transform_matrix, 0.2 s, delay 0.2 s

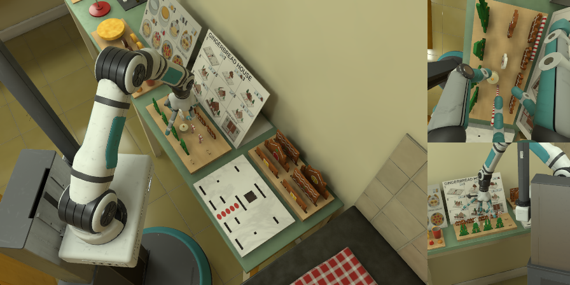R 185 553 127, -14 12 -98, 99 -7 -15, 53, tips 0 -34 146, 111 -36 131, 20 28 147, -20 28 147, -113 -37 129. Base. Camera 463 -302 1370, -9 50 -86, 99 9 -6
matrix: 0.091 0.986 -0.140 0.185 0.990 -0.074 0.122 0.553 0.110 -0.149 -0.983 0.127; gripper: 0.053; thumb: 0.000 -0.034 0.146; index: 0.111 -0.036 0.131; middle: 0.020 0.028 0.147; ring: -0.020 0.028 0.147; little: -0.113 -0.037 0.129
base: 0.000 0.000 0.000

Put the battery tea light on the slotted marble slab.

matrix: 0.247 0.969 -0.001 0.182 0.969 -0.247 0.007 0.530 0.007 -0.003 -1.000 0.082; thumb: 0.000 -0.035 0.146; index: 0.114 -0.037 0.128
